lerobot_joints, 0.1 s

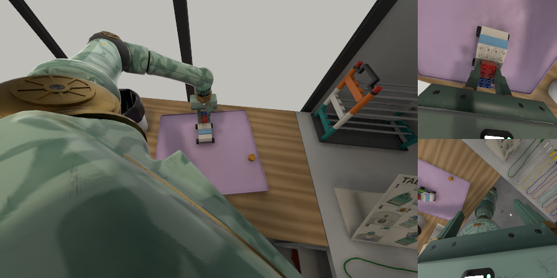R joints 128 34 -97 105 -98 116 -148, 390 -131 521, 0 0 -100, 0 -100 0, 110. L joints 69 68 -96 90 100 -73 98, 411 435 125, -1 0 -100, -79 61 1, 30. Torso joints 419. Base. Head 47 56. Camera 88 51 684, 38 41 -83, 73 -68 0
{"right_j1.pos": 128.0, "right_j2.pos": 33.9, "right_j3.pos": -97.1, "right_j4.pos": 105.0, "right_j5.pos": -98.2, "right_j6.pos": 116.4, "right_j7.pos": -148.3, "right_grip.pos": 100, "left_j1.pos": 69.0, "left_j2.pos": 67.5, "left_j3.pos": -96.1, "left_j4.pos": 90.1, "left_j5.pos": 100.0, "left_j6.pos": -72.7, "left_j7.pos": 98.0, "left_grip.pos": 28, "t1.pos": 419.2, "forward.pos": 0.0, "left.pos": 0.0, "turn_left.pos": 0.0, "pan.pos": 47.3, "tilt.pos": 56.2}

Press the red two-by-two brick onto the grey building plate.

{"right_j1.pos": 128.0, "right_j2.pos": 33.9, "right_j3.pos": -97.1, "right_j4.pos": 105.1, "right_j5.pos": -98.2, "right_j6.pos": 116.4, "right_j7.pos": -148.3, "right_grip.pos": 100, "left_j1.pos": 69.1, "left_j2.pos": 68.0, "left_j3.pos": -96.0, "left_j4.pos": 90.7, "left_j5.pos": 100.3, "left_j6.pos": -72.7, "left_j7.pos": 97.9, "left_grip.pos": 18, "t1.pos": 419.0, "forward.pos": 0.1, "left.pos": -0.1, "turn_left.pos": 0.0, "pan.pos": 47.4, "tilt.pos": 56.2}
